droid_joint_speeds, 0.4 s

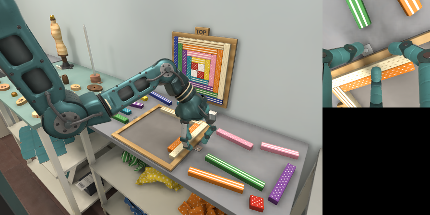R joints -10 6 99 -30 -70 -144, 485 -2 51, 6 -12 -99, -89 44 -11, 44, tips 0 -30 152, 26 15 152, -26 15 153. Torso joints 738. Base. Camera 216 -421 472, 31 80 -52, 93 -38 -3

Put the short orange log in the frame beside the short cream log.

[0.38, 0.12, -0.12, -0.17, -0.35, 0.62, 0.70, 0.000, 0.000, 0.000, 0.000, 0.000, 0.000, 0.000, 0.000, 0.000, 0.000, 0.000, 0.000, 0.000]
